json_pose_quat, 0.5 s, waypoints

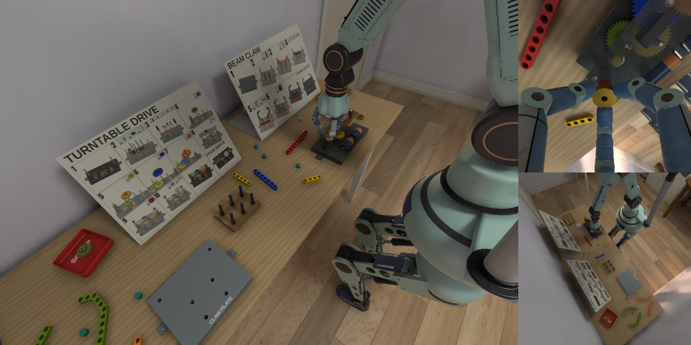R 339 -33 817, 0 0 -100, -99 -12 0, 21, tips 0 -19 145, 16 9 145, -16 9 145. Base. Camera 108 572 1355, 44 -48 -76, -79 -62 -6
{"arm": {"position": [0.339, -0.033, 0.817], "rotation": [0.002, -0.747, 0.665, -0.001], "gripper": 0.021, "thumb": [0.000, -0.019, 0.145], "index": [0.016, 0.009, 0.145], "middle": [-0.016, 0.009, 0.145]}, "base": [0.000, 0.000, 0.000]}

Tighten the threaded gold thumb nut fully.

{"arm": {"position": [0.339, -0.032, 0.818], "rotation": [0.002, -0.771, 0.636, -0.001], "gripper": 0.026, "thumb": [0.000, -0.021, 0.146], "index": [0.018, 0.010, 0.146], "middle": [-0.018, 0.010, 0.145]}}
